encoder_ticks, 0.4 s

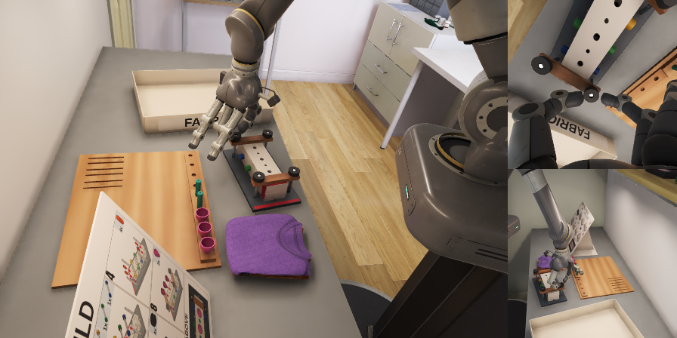R joints 21 34 1 114 -11 37 -94, 522 -170 86, 0 0 -100, 41 91 0, 27, tips 0 -26 158, 30 124 157, 0 24 161, -30 124 157. Torso joints 772. Camera 367 574 588, 10 -77 -62, -96 -23 14
2289,2437,2062,3345,1926,2464,974,27,0,-26,158,30,124,157,0,24,161,-30,124,157,772

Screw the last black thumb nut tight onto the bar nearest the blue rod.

2398,2445,2189,3347,1789,2470,529,27,0,-26,158,30,124,157,0,24,160,-30,124,157,774
